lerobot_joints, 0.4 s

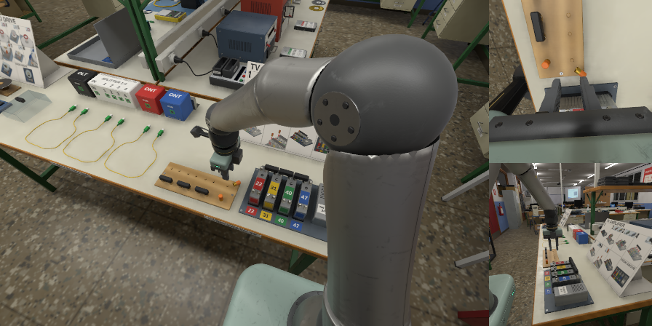R joints -39 23 12 113 -7 45 145, 345 348 111, 1 1 -100, 100 0 1, 28. Torso joints 535. Camera 2 174 677, 56 19 -81, 33 -94 0
{"j1.pos": -39.0, "j2.pos": 22.8, "j3.pos": 11.8, "j4.pos": 112.5, "j5.pos": -6.6, "j6.pos": 44.8, "j7.pos": 144.7, "grip.pos": 26, "t1.pos": 534.5}

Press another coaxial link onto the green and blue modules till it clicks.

{"j1.pos": -49.1, "j2.pos": 29.8, "j3.pos": 11.4, "j4.pos": 107.7, "j5.pos": -8.4, "j6.pos": 42.8, "j7.pos": 155.2, "grip.pos": 26, "t1.pos": 534.6}
